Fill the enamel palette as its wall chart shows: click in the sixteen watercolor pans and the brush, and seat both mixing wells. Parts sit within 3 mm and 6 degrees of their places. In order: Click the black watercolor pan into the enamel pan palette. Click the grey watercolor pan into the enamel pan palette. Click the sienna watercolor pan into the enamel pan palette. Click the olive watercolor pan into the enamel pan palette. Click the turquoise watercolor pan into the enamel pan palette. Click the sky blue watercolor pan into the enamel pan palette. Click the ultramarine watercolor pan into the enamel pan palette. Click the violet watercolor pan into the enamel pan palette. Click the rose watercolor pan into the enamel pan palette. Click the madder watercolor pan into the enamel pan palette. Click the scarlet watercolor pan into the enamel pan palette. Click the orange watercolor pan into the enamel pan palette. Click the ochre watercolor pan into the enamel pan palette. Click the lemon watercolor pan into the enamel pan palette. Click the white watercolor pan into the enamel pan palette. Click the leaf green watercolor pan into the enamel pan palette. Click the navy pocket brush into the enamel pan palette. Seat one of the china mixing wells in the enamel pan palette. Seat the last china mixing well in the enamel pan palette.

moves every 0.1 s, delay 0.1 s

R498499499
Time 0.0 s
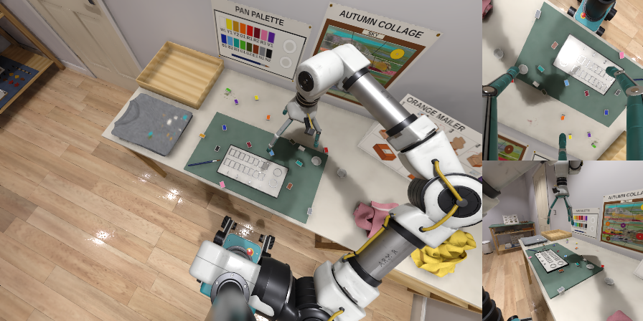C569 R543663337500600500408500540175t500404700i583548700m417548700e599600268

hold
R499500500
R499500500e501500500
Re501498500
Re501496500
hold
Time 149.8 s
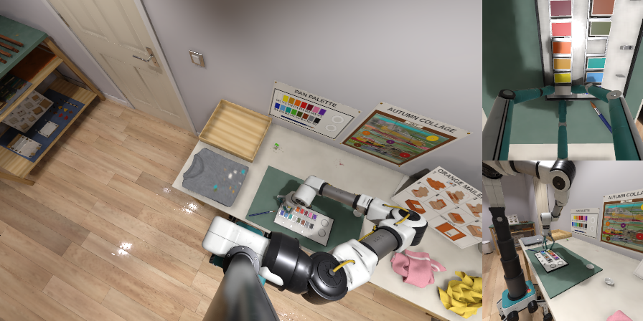C569 R561800300488599506418494444029t500477699i521512700m487507697e634679260

R499488499t500498500
R501489498t500500499m495503501
R504493497t500503500i497498500m498501502
R504498497t500508501i492495500m504497502
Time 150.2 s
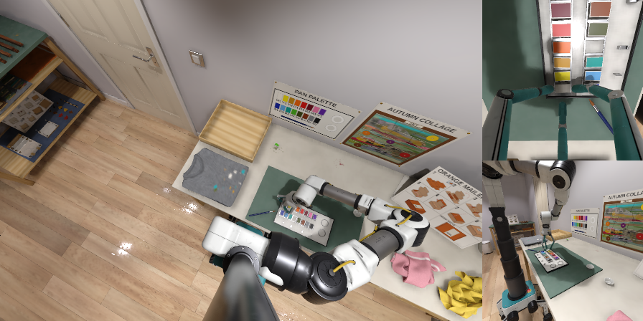C569 R561797300488599506418494444034t500475699i523513700m484509698e635678260

R502501497t500510501i489493500m508495501
R500505498t500512500i489493500m509495500
R499508499t500506500i495497500m505498500
R499511499t500503499m501500500
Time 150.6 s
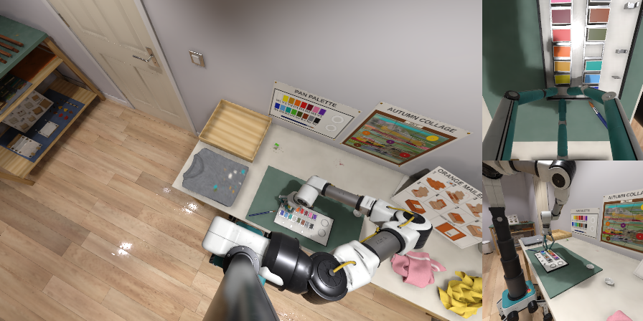C569 R562797300488599507418494444016t500483700i512507700m490506699e636677258

R499513498t500506497i495497498m504498498
R499512498t500507497i494496498m505497497
hold
hold
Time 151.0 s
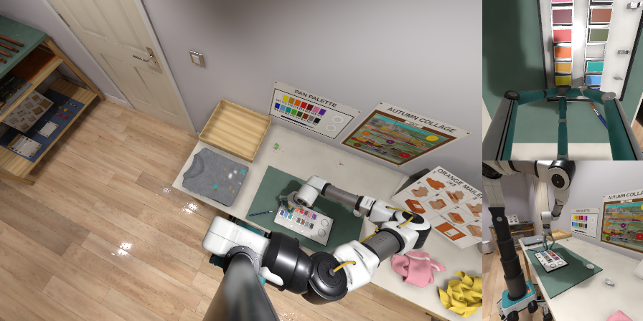C569 R563798300489599507418494444009t500485699i509507697m494503698e636678259

hold
R497502497e500498501
R497495497m501500500
R497489497t500499500i504500501m495503501
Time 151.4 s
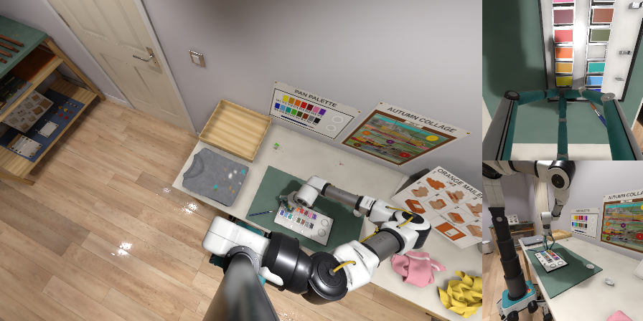C569 R563798301489599507418495443006t500486698i506506697m496502697e636678259

R497484497t500490500i514507502m485509502
R497476498t500482501i521512502m478513502
R498470499t500484501m482511502
R498471500
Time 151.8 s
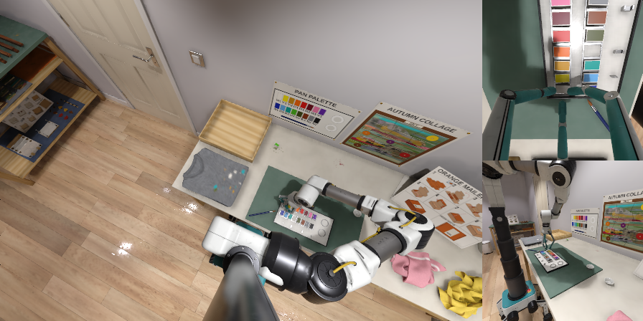C569 R562793299488599507418494444040t500472699i522513699m478513699e637674257

R498478499i503502500m497502500
R498487499
hold
R499497500
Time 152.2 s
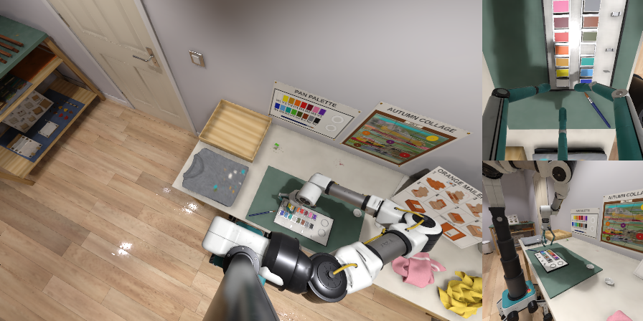C569 R562786299488599507418494444052t500468699i528516699m472516699e638672256

hold
hold
hold
R498499508500504500500
R498499519500510501500e498500507
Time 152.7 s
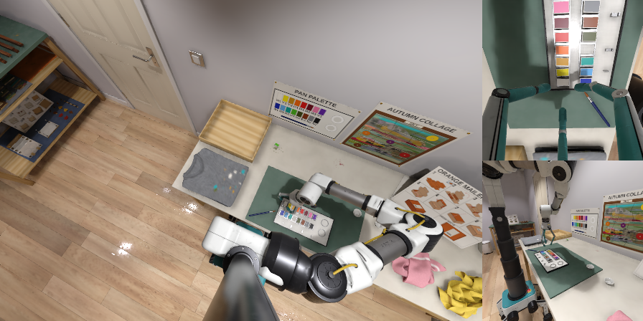C569 R562786300488599507417494444052t500468699i528516699m472516699e638672256

R496498539501520502500e494503515
R496498557502530503500e490506522
R495498573503538503500e486512527
R494499582504543504500e482515531
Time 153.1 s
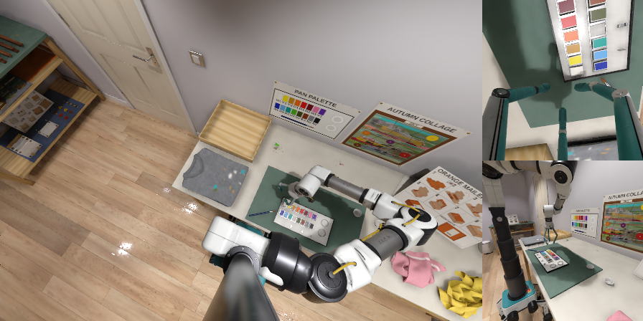C569 R561785313488599510406492465052t500468699i528516699m472516699e636672261

R494500586505546503500e477517536
R494501586506547503500e473516539
R493503586507547502500
R493504584507546501500
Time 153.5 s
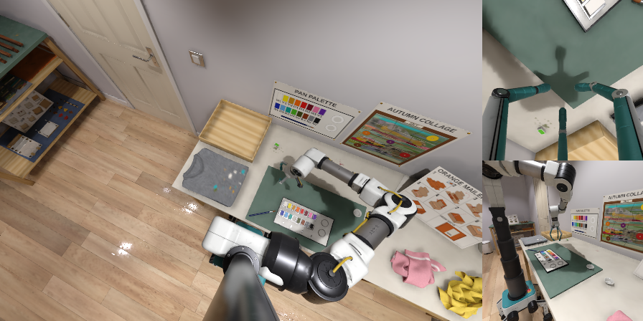C569 R560786346494597522403489523052t500468699i528516699m472516699e625679277

R493505574506541500500
R494505563505535499500e463523530
R494504555505530499500e462543514
R494505553505528499500e452566502
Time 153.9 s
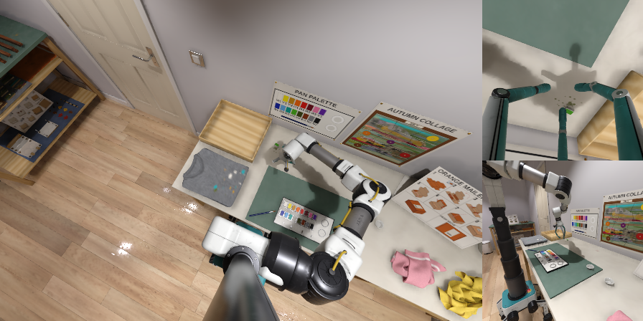C569 R559788370504596527422486561052t500468699i528516699m472516699e612688288

R495507554505530498500e437577498
R497510555505532498500e421572503
R498516551504531497500e414555509
R499524545503527498500e418533517
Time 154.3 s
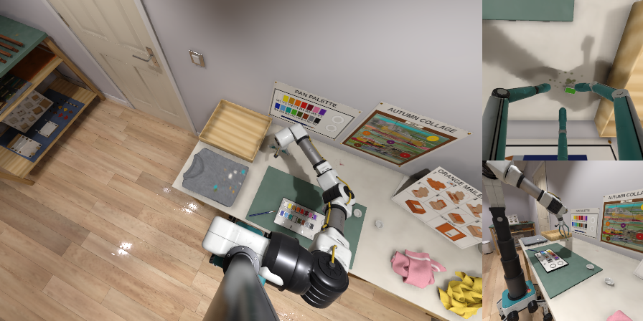C569 R558789387513595528444483581052t500468699i528516699m472516699e596706289

R499526531501519498500e439513517
R499522518
R500513508
hold
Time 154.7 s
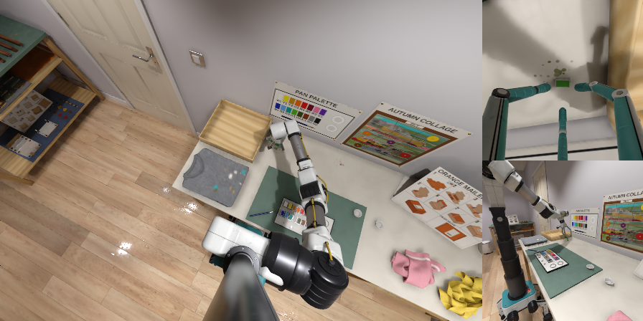C569 R559798397520595525462484591052t500468699i528516699m472516699e573714294

hold
R499499500501500500500
hold
hold
R498499499
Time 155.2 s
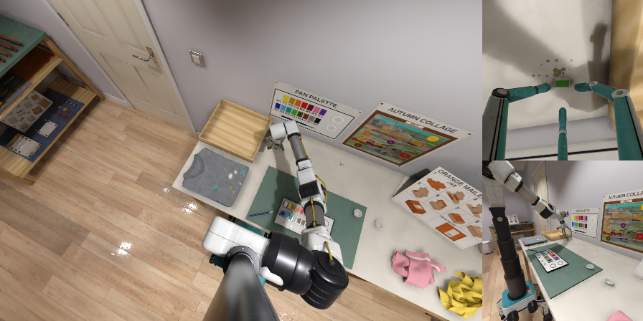C569 R559799398520594526462483591052t500468699i528516699m472516699e573714294

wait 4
R499498500
R499497500
R499496500
R499496499
R499496499
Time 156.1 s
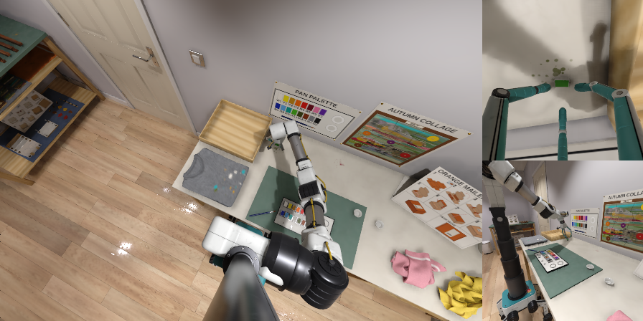C569 R559798398520594526462483591052t500468699i528516699m472516699e573714294

R499495499
R499493499
R499490499
R499489499
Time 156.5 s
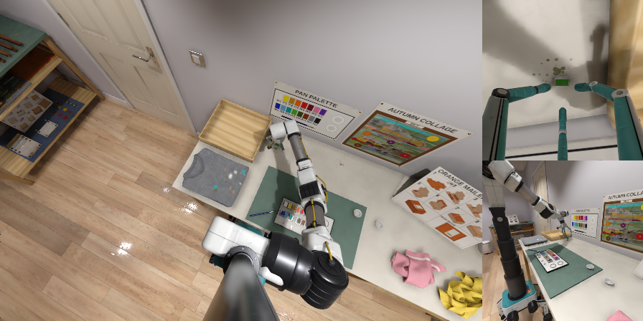C569 R559797398520594526462483591052t500468699i528516699m472516699e574714294

R499490499
R499493500
hold
hold
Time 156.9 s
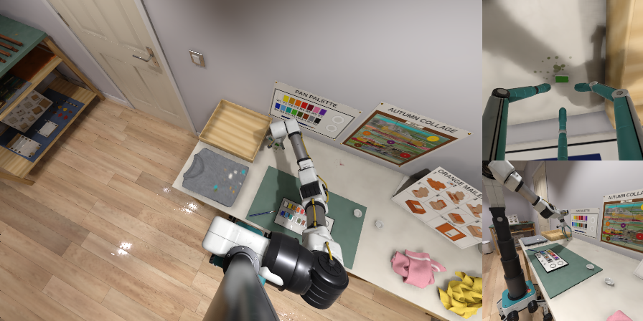C569 R559794398520594526462483591052t500468699i528516699m472516699e575714294

hold
R499502499
R500507499
R500513499
R500517499500500499500t500503500i498499500m502499500
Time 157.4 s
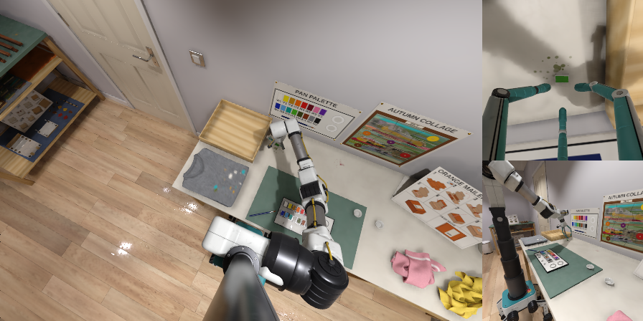C569 R559795398520594526462483591052t500468699i528516699m472516699e574713294

R499518499t500504499i495497499m505497499
R498517499t500502500i499499500m501499500
R498513499t500505500i495497500m505497500
R499508499t500510501i492495501m508495501
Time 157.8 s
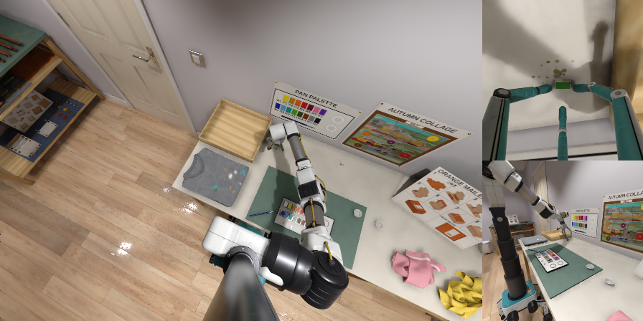C569 R560802398521594526462483591045t500471699i525514699m475514699e572714294

R499503499500500500500t500503499i496498499m504498499
Rt500505498i493496498m508496498
hold
Rt500507499i494495499m506496499
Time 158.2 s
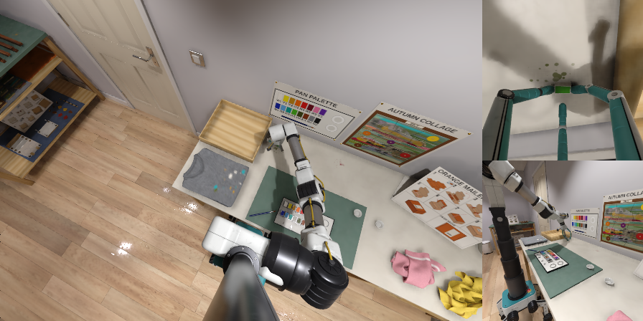C569 R560803397521594526462483591033t500476699i519512699m482511698e571714295

hold
Ri495494499
Ri495493498
R499498499t500504499
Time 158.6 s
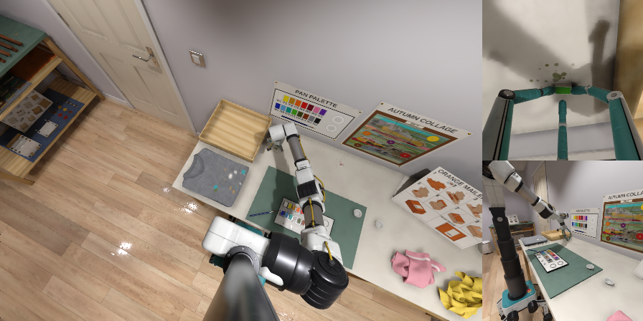C569 R560803397521594526462483591026t500478699i518513699m488507697e571714294

R499492499
R499485496500499499500
R500475487501496499500
R502469475501490499500
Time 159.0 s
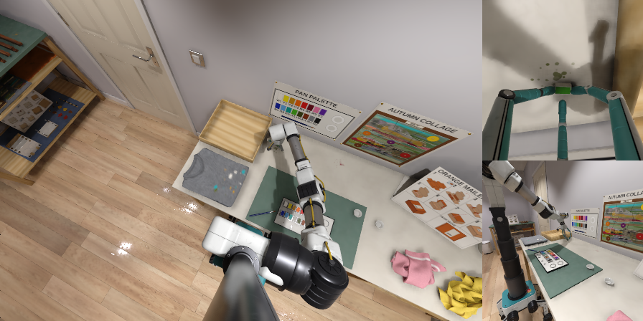C569 R560801397521594526462483591026t500478699i518512699m488507697e572714294

R505470456500482500500
R507475440500474500500i496492498
R508483428499469500500
R509489422499466500500
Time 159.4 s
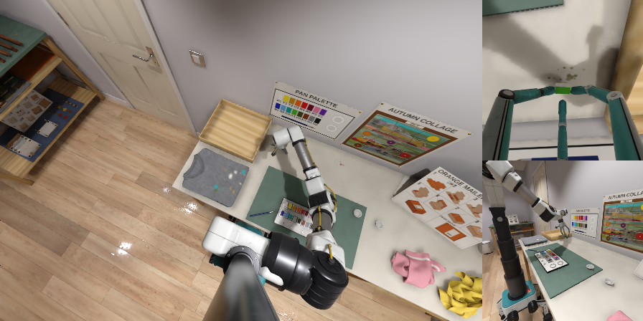C569 R562791383515594531443483580026t500478699i519512699m488507697e592721276

R509493420499465500500
R509495420499464500500
R509496420499464500500
R509497420499464500500
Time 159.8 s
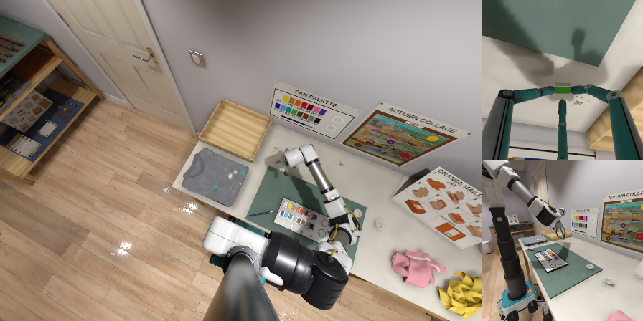C569 R563789361504594535419483556026t500478699i519512699m488507697e606721259

R509498420499464501500e548468434
R510499421499465501500e544462436
R510500421499465501500e540458439
R509502421499465501500e534456441
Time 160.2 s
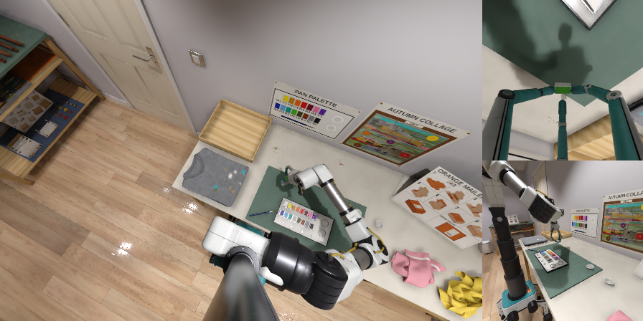C569 R566789331489594532402484514026t500478699i519512699m488507697e625709232

R509502421499464500500e530453444
R510503421500465500500e525451448
R510503422500465500500
R509505425500466501500
